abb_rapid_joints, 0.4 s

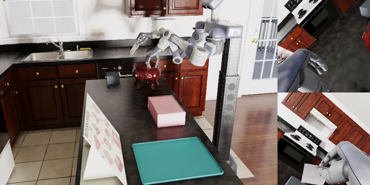R joints 42 48 -41 112 30 -64 13, 595 -199 331, 66 14 -74, 73 16 67, 0, tips 16 42 123, 18 52 125, 6 45 63, -10 43 56, -22 42 51. L joints 53 91 -72 109 67 -86 54, 498 194 252, -2 0 -100, -100 0 2, 26, tips 15 -26 125, 21 -67 126, 4 -67 125, -12 -68 122, -27 -70 109. Torso joints 676. Base. Camera 616 1926 750, -1 -93 -37, -100 2 -2
T_ROB_R: MoveAbsJ [42.1,47.9,-40.6,112.2,29.8,-63.5,12.6], vmax, fine, tool0;
T_ROB_R: g_MoveTo 0.0;
T_ROB_R: Set_thumb [15.9,42.2,123.1];
T_ROB_R: Set_index [18.0,52.2,124.9];
T_ROB_R: Set_middle [6.4,45.1,62.6];
T_ROB_R: Set_ring [-10.0,43.0,56.2];
T_ROB_R: Set_little [-22.0,41.7,50.7];
T_ROB_L: MoveAbsJ [53.5,90.6,-72.3,109.1,67.0,-85.6,53.7], vmax, fine, tool0;
T_ROB_L: g_MoveTo 26.1;
T_ROB_L: Set_thumb [14.9,-26.0,124.6];
T_ROB_L: Set_index [21.2,-67.2,125.6];
T_ROB_L: Set_middle [4.1,-67.0,125.4];
T_ROB_L: Set_ring [-12.4,-68.0,121.6];
T_ROB_L: Set_little [-27.4,-69.9,109.0];
Set_torso [676.2];
Set_base [0.0,0.0,0.0];

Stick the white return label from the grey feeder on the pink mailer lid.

T_ROB_R: MoveAbsJ [42.2,47.9,-40.6,112.2,29.8,-63.5,12.5], vmax, fine, tool0;
T_ROB_R: Set_thumb [18.5,52.1,119.3];
T_ROB_R: Set_index [19.3,39.8,119.5];
T_ROB_R: Set_middle [6.4,44.4,63.4];
T_ROB_R: Set_ring [-10.1,43.2,56.1];
T_ROB_R: Set_little [-21.6,41.7,50.6];
T_ROB_L: MoveAbsJ [53.4,90.7,-72.3,109.1,67.0,-85.6,53.8], vmax, fine, tool0;
T_ROB_L: Set_middle [4.1,-67.1,125.3];
T_ROB_L: Set_ring [-12.4,-67.9,121.6];
T_ROB_L: Set_little [-27.5,-70.3,108.9];
Set_base [-37.2,100.2,2.3];
